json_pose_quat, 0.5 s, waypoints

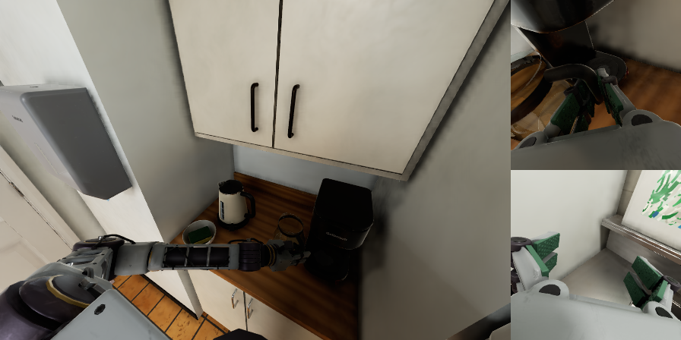R 452 -520 464, 72 60 -35, 58 -80 -17, 112. L 515 66 131, 67 -58 -47, -65 -76 1, 16. Camera 104 41 724, 76 40 -52, 46 -89 0
{"right": {"position": [0.452, -0.520, 0.464], "rotation": [0.243, -0.796, -0.208, -0.514], "gripper": 0.112}, "left": {"position": [0.515, 0.066, 0.131], "rotation": [0.181, 0.804, -0.295, 0.483], "gripper": 0.016}}

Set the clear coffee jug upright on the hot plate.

{"right": {"position": [0.452, -0.520, 0.463]}, "left": {"position": [0.534, -0.040, 0.127], "rotation": [0.178, 0.806, -0.297, 0.479], "gripper": 0.000}}
